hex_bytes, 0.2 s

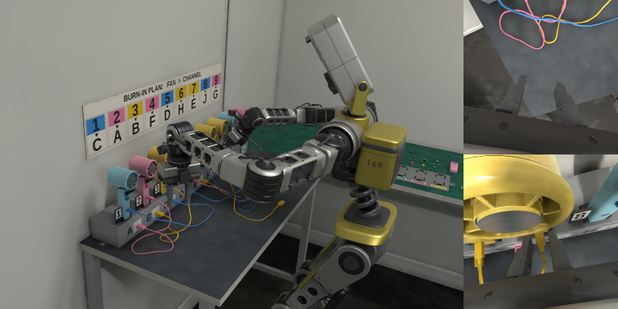R 9 688 1699, -54 79 28, 46 0 89, 24. L -118 626 1125, -1 100 0, 88 1 48, 42. Base. Camera 808, 2 39 92, 100 -6 0

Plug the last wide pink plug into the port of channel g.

8187F575B800800800C728008008008008008009D4800800800
